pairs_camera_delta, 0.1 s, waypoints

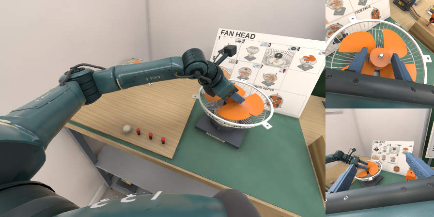R 423 12 114, -12 -65 75, 99 -15 4, 110. L 242 -50 507, 77 31 56, 23 68 -70, 54. Base. Head 23 45. Camera 1344, 0 -71 -70

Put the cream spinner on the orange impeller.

R: position x=+0 y=+0 z=+0 | L: position x=-5 y=-20 z=-21 rotation rx=-0.4 ry=+0.1 rz=+0.4 | base forward=+0 left=+0 turn_left=+0.0 | head pan=-1.0 tilt=-0.1
